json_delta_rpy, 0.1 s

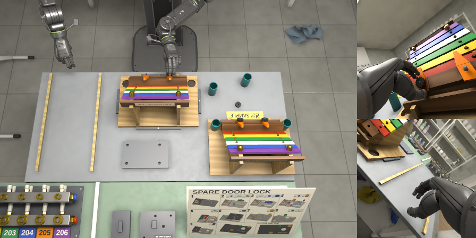R 449 -374 90, 10 0 -100, 98 20 10, 30, tips 13 18 104, 20 61 105, 5 61 106, -8 34 56, -18 33 50. L 504 48 94, 76 -1 -65, -62 -34 -71, 37, tips 13 -14 104, 20 -64 105, 6 -64 105, -9 -34 56, -19 -33 49. Base. Camera 1126 77 1246, -34 1 -94, 1 100 0

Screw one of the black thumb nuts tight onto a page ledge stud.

{"left": {"position": {"x": -0.3, "y": 0.5, "z": -0.2}, "rotation": {"roll": -3.0, "pitch": 0.3, "yaw": 2.3}}}
